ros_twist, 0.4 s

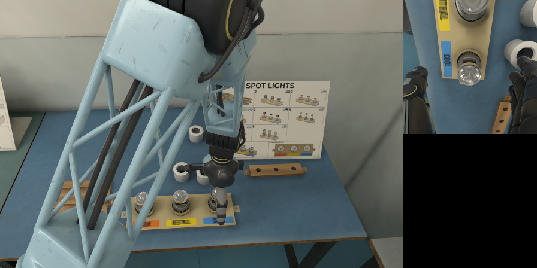R 471 -303 87, 0 -1 -100, 100 -2 0, 152, tips 0 -90 177, 30 92 178, 0 86 179, -30 92 178. Base. Camera -16 -194 873, 69 -7 -72, -8 -100 2

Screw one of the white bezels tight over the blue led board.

twist: {linear: {x: 0.021, y: -0.004, z: 0.012}, angular: {x: 0.00, y: 0.00, z: 0.46}}
gripper: {position: 0.147}
thumb: {thumb_x: 0.000, thumb_y: 0.016, thumb_z: 0.000}
index: {index_x: 0.000, index_y: -0.019, index_z: 0.000}
middle: {middle_x: 0.000, middle_y: -0.021, middle_z: 0.000}
ring: {ring_x: 0.000, ring_y: -0.019, ring_z: 0.000}
cmd_vel: {linear: {x: 0.000, y: 0.000}, angular: {z: 0.000}}
